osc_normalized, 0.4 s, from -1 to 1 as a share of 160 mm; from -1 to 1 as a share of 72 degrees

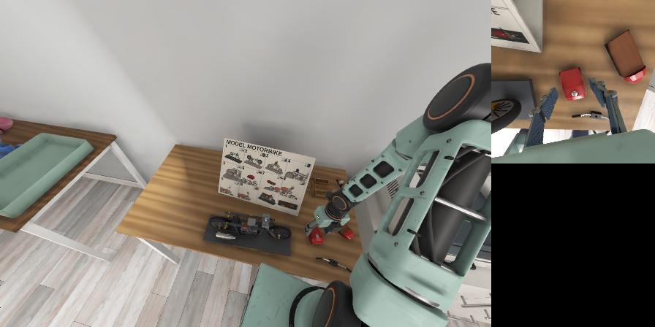R 356 -19 53, -1 0 -100, 46 -89 -1, 76. Base. Camera -8 165 804, 60 25 -76, 38 -92 0

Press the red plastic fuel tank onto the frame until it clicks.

[-0.005, 0.001, -0.133, 0.002, 0.002, 0.000, 0.37, 0.000, 0.000, 0.000]
